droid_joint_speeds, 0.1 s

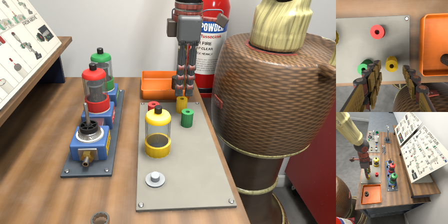R joints -17 -4 36 123 -1 25 29, 369 102 953, 0 -1 -100, -19 -98 1, 44. Torso joints 267. Camera 580 672 1242, -25 -81 -53, -96 27 3

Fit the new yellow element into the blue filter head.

[0.00, 0.00, 0.00, 0.00, 0.00, 0.00, 0.00, 0.67, 0.000]
